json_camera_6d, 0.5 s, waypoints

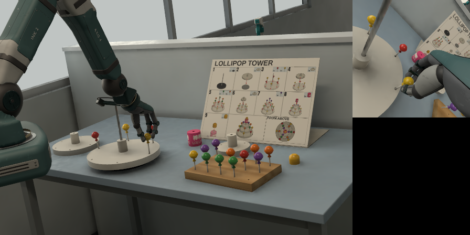R -97 60 1760, 15 95 28, 59 -31 74, 17, tips 15 31 124, 21 64 125, 4 63 125. Base. Camera 598, -13 -96 -26
{"arm": {"position": [-0.097, 0.060, 1.760], "rotation": [-0.791, -0.049, 0.609, 0.592, -0.313, 0.743], "gripper": 0.017, "thumb": [0.015, 0.031, 0.124], "index": [0.021, 0.064, 0.125], "middle": [0.004, 0.063, 0.125]}, "base": [0.000, 0.000, 0.000]}

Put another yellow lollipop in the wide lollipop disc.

{"arm": {"position": [-0.094, 0.065, 1.761], "rotation": [-0.790, -0.048, 0.611, 0.593, -0.312, 0.742], "gripper": 0.002, "thumb": [0.016, 0.038, 0.123], "index": [0.021, 0.060, 0.124], "middle": [0.004, 0.061, 0.124]}, "base": [0.000, 0.000, 0.000]}
